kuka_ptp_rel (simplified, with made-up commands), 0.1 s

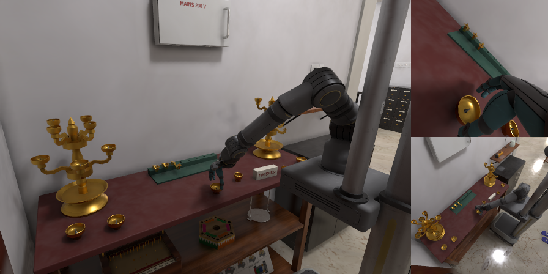R joints -101 51 -43 106 -11 24 89, 340 354 50, 1 0 -100, 99 -12 1, 66, tips 12 0 105, 20 78 105, 5 78 105. Torso joints 561. Base. Camera -349 845 523, 80 -51 -32, -53 -85 1

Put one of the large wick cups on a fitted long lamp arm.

PTP_REL {A1 0.46, A2 0.41, A3 0.41, A4 0.02, A5 0.28, A6 -0.80, A7 0.07}
GRIP(61.1)
